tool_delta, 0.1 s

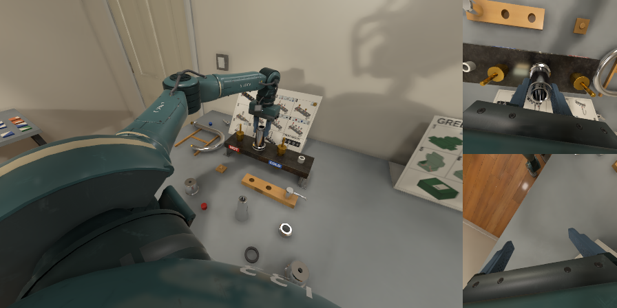R 494 138 -47, 0 100 1, -31 -1 95, 110. L 125 361 577, 0 100 0, -78 0 63, 41. Base. Head 47 40. Camera 532, 0 64 77, 100 0 0

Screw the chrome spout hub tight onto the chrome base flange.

R500500500 L500501499501499500515 B500500500 E499500
